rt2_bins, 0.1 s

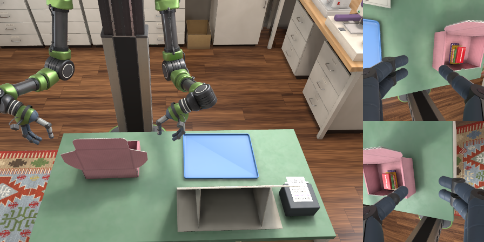R 543 -255 1057, 24 37 -90, 0 -93 -38, 48, tips 0 -33 145, 12 32 146, -12 32 146. L 543 256 1057, 18 -38 -91, -5 -92 38, 48, tips 0 33 145, 12 -32 146, -12 -32 146. Base. Camera 1308 270 1971, -68 4 -74, 4 100 1

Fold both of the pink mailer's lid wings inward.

0 136 135 130 126 120 135 157 128 128 128 128 128 128 128 128 128 137 121 129 130 119 119 158 128 128 128 128 128 128 128 128 128 128 128 128
